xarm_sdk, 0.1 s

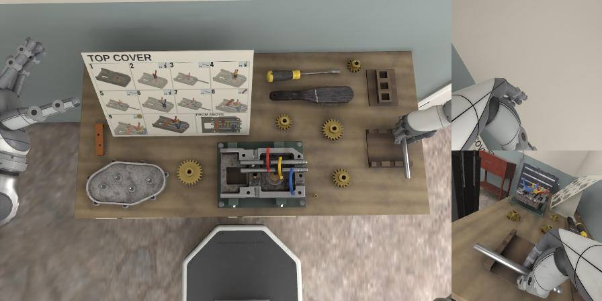R 529 -475 27, -21 0 -98, 0 100 0, 6, tips 16 35 134, 17 68 135, 6 47 80, -11 44 72. L 549 347 510, 60 -80 9, -80 -60 3, 104, tips 9 10 133, 25 -112 135, 7 -113 135, -11 -113 131. Base. Camera 318 53 1051, 18 1 -98, -1 -100 -1
right.set_servo_cartesian([528.8, -475.0, 26.9, 180.0, -12.3, -179.9])
right.set_gripper_position(49)
right.move_thumb(16.1, 35.4, 134.0)
right.move_index(16.7, 67.7, 134.9)
right.move_middle(6.5, 47.5, 79.9)
right.move_ring(-10.7, 43.6, 71.5)
left.set_servo_cartesian([548.7, 347.0, 509.8, 16.9, -84.8, 109.8])
left.set_gripper_position(850)
left.move_thumb(8.8, 9.9, 133.1)
left.move_index(24.9, -112.5, 134.8)
left.move_middle(6.5, -112.5, 135.3)
left.move_ring(-11.4, -113.2, 131.3)
base.move(0.0, 0.0, 0.0)

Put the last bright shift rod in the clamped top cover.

right.set_servo_cartesian([528.7, -475.0, 27.1, 180.0, -12.3, -179.9])
right.set_gripper_position(18)
right.move_thumb(16.1, 38.4, 134.0)
right.move_index(16.7, 65.1, 134.9)
right.move_middle(6.3, 47.5, 79.9)
right.move_ring(-10.7, 43.6, 72.0)
left.set_servo_cartesian([548.7, 347.0, 509.8, 16.4, -84.8, 110.3])
